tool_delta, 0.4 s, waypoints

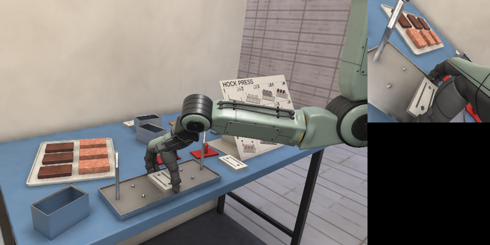R -30 414 692, 9 99 8, -62 -1 78, 94, tips 21 0 149, 31 114 150, 8 113 150, -14 52 67. Base. Camera 448, 2 33 94, 100 -6 0

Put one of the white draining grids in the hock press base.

R500500499500500500508t500494500i500503500m500503500r500499500 B500500500
